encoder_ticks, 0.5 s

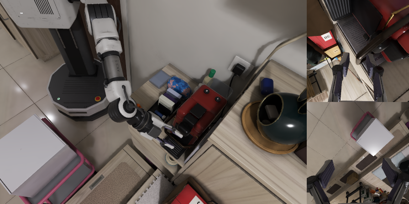R joints 157 0 74 0 -83 0, 564 -247 423, 0 0 -100, 0 100 0, 96. L joints 109 17 40 -66 -53 49, 764 606 181, 22 77 -60, -60 59 54, 36. Torso joints 560. Camera 979 486 794, -51 8 -86, 4 100 6
3835,2048,2890,2048,1105,2048,96,3284,2244,2498,1301,1441,2605,36,560

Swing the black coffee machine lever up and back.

3835,2048,2891,2048,1105,2048,96,3268,2248,2474,1309,1446,2590,36,561
